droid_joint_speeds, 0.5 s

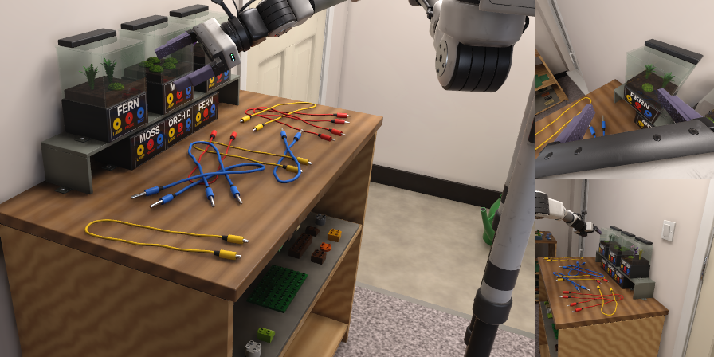R joints 65 107 -94 129 48 -20 43, 760 135 228, 66 63 -41, 75 -61 26, 110. Torso joints 613. Camera 165 1032 525, 35 -83 -44, -91 -42 5

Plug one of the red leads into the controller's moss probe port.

[0.05, 0.08, -0.11, -0.02, 0.46, -0.93, 0.99, 0.00, 0.000]
